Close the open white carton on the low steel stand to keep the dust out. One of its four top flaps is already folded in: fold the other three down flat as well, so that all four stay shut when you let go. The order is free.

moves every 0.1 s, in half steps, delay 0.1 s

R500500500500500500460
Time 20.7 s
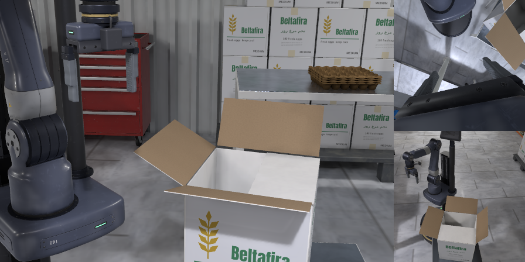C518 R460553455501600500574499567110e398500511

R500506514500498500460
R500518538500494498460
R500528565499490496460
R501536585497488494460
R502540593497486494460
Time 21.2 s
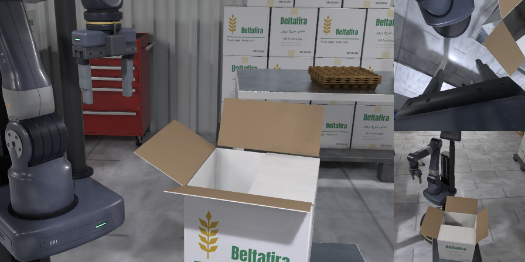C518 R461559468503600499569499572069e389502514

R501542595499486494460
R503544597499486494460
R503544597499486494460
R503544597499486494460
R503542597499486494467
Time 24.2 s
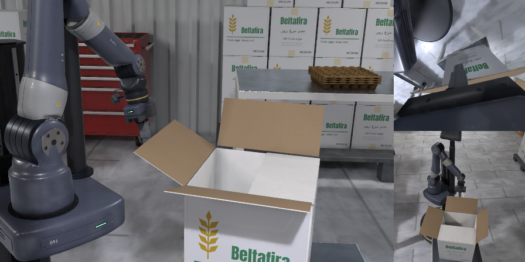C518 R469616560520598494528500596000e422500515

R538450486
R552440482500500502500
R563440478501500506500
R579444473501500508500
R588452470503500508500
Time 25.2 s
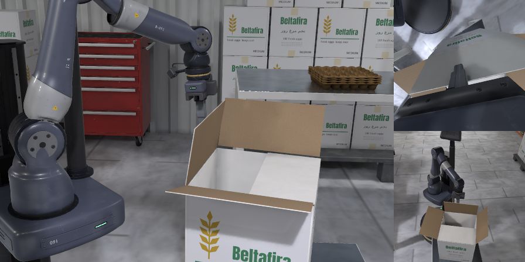C518 R512598548508600498528500596000e439504514

R585554473504500510500
R573568474504500510500
R561580478503500508500
R542584485
R527582490500500500500
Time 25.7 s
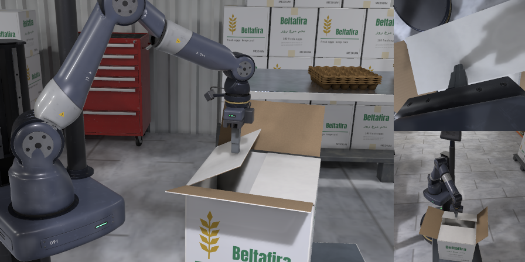C518 R531617542500600500528500596000e462517518

R513566494
R506546497
R500526500
R498514500
R498514500
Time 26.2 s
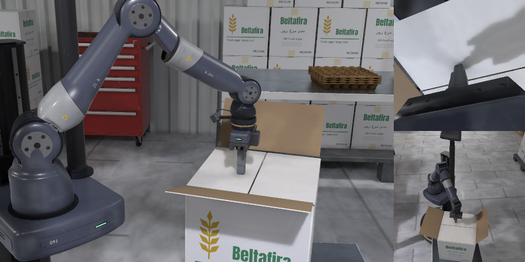C518 R533628541500600500528500596000e468521519

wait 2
R496490490504500499500
R495464479510500498500
R491440455514500496500
R488430433515500494500
R485438417517500493500
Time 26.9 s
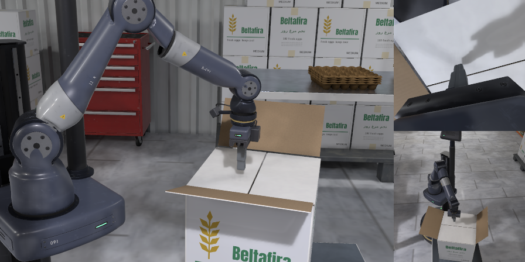C518 R532619534502600508528492596000e461514511

R482452410517500495500
R483464403515500496500
R483472403515500496500
R483478403515500496500
R481482402515500496500
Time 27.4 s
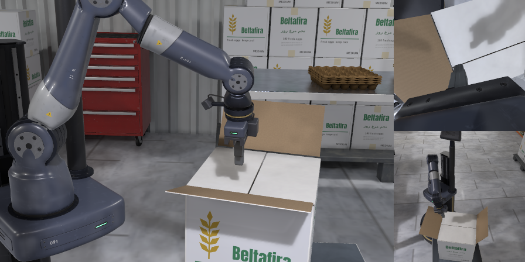C518 R528608509507597524527475593000e451508496

R482490400517500495500
R482496400518500497500
R482500400515500496500
R480504400515500496500
R481512402515500496500
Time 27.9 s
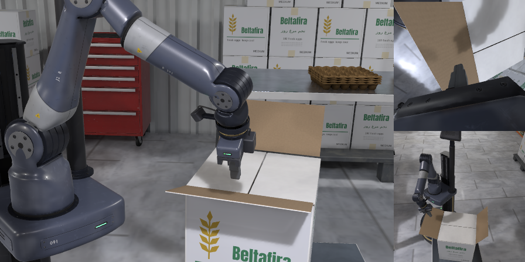C518 R524606482512591539525459588000e451510482

R481518406515500496500
R485522419514500496500
R489520441510500496500
R493512471
R496504490
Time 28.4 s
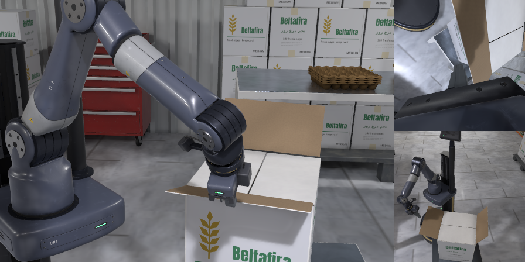C518 R521611461515585551523447582000e454515470

R498498500500500500500
hold
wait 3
R496498501
hold
R496498501
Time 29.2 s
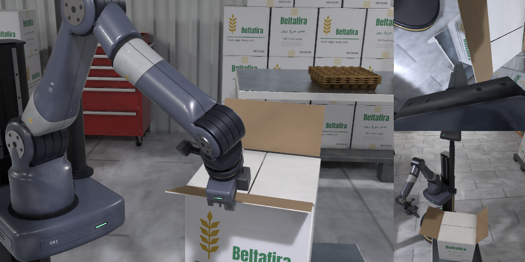C518 R521611460515585551523447582000e454515470

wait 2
R502518512
R506536525
R507546533
R508546535
R508528535
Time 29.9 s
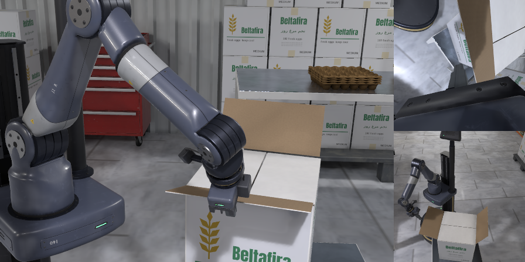C518 R522619466515585551523447582000e458518470

R507504533
R506472527
R506450525498500500500
R509436531494500501500
R513432543488500504500
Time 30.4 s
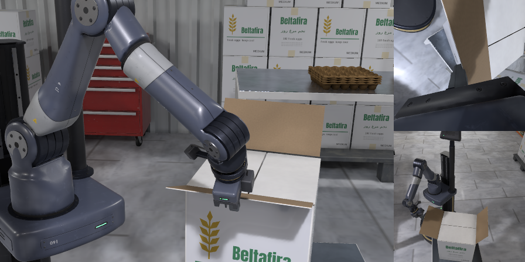C518 R525615474514586549524449582000e455514477

R517430554485500504500
R519434568483500505500
R520446578483500505500
R525456583483500505500
R526472589481500505500
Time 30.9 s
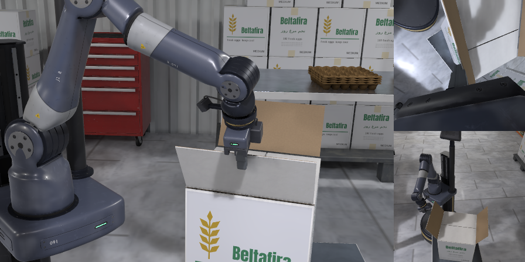C518 R530598492510593535526463589000e450508491

R529488593481500505500
R527508593481500507500
R526520591481500505500
R523534585479500505500
R523548579479500505500
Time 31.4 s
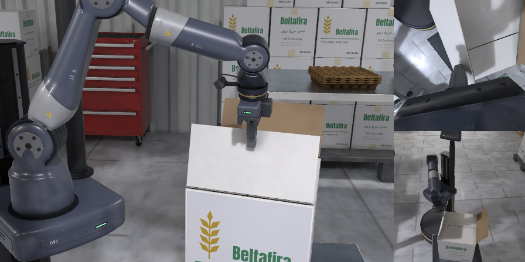C518 R537598517505599516527483595000e458512504

R519564570481500505500
R515574558483500505500
R511578543488500504500
R506576527494500501500
R502560514
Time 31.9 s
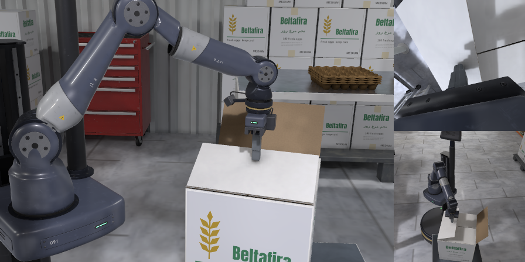C518 R542617533500600500528500596000e470522515

R499544506
R498530502
R498516500
hold
hold
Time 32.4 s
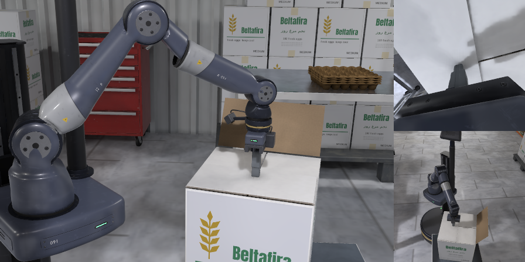C518 R542626535500600500528500596000e473525516

R499480504502500498500
R500452510503500493500
R503424520504500489500
R505410530504500487500
R507408543504500485500
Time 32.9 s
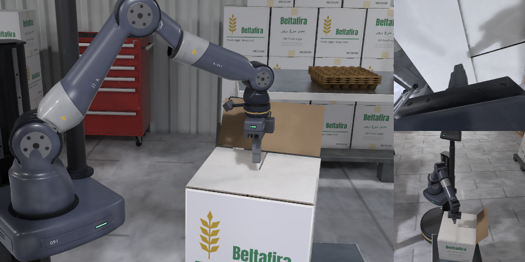C518 R543612539507600503528495596000e466519516

R509414555504500485500
R512424563504500487500
R515428571504500487500
R514438577504500485500
R515446583504500485500
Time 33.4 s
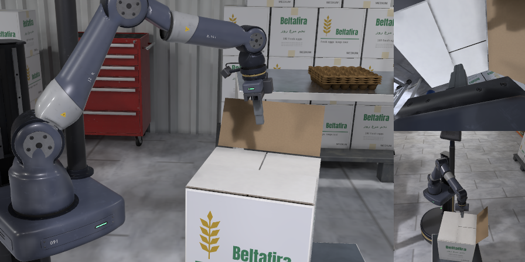C518 R547592557521598506527488596000e460516521

R516454589506500487500
R517462593506500487500
R517470595504500485500
R517478595504500485500
R517490597506498485500
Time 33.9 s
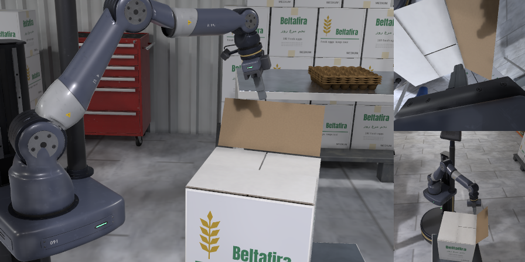C518 R551582583533594510525481595000e462521532

R519500596506498485500
R519514596506500485500
R516526591504500485500
R511530573504500487500
R508530551505500491500
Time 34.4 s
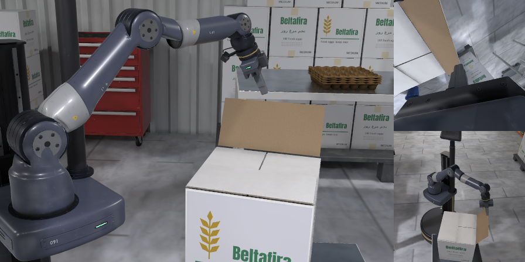C518 R556587608544589513522475594000e466533546

R504516524
R501506506
hold
hold
hold
R498498498500500498500
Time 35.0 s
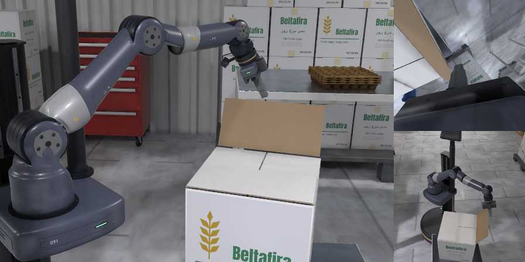C518 R557589611546588515522473594000e466536547

R498510500
R501532508
R501546508
R498546500
R493524483
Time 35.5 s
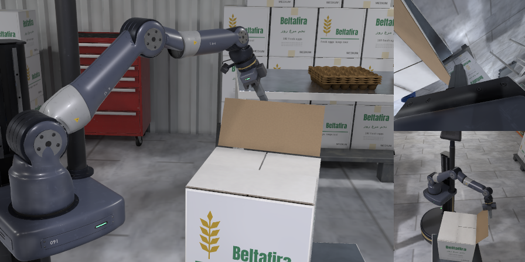C518 R557597613546588514521473594000e467537549

R488494461
R483474444501500504500
R479474432498500510500
R477480421494500515500
R474488409493500519500
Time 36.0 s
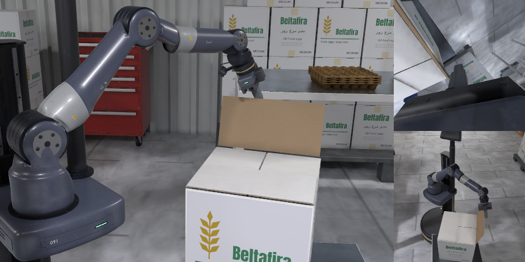C518 R553595600542590513523476594000e463527539

R470498401494500523500
R468512400492500528500
R471530405492500528500
R472544411490500530500
R475560419490500530500
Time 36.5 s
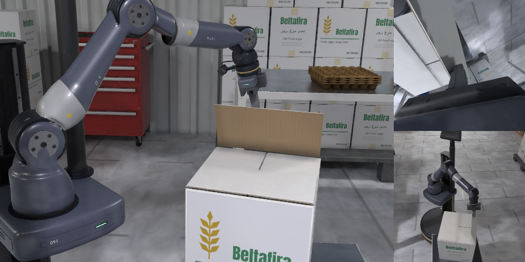C518 R546599574520598507527488596000e464522529

R479574430490500530500
R481580446492500524500
R486580462496500513500
R490570475
R494554485
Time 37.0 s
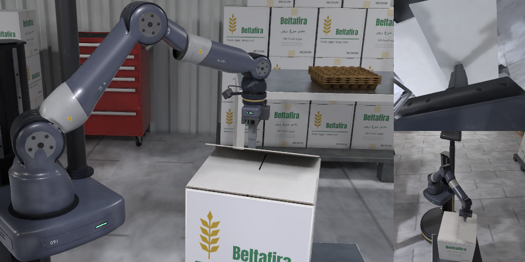C518 R542619559500600501528499596000e472527526

R495538495
R498520498
R498510500
hold
hold
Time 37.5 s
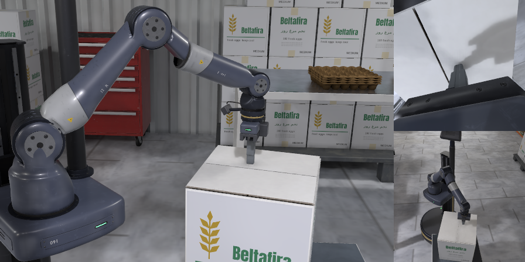C518 R541626558500600501528499596000e473529527

R500480498498500500540
R498454498500500500540
R494424499500500500540
R489408496500500500540
R483402493500500500540
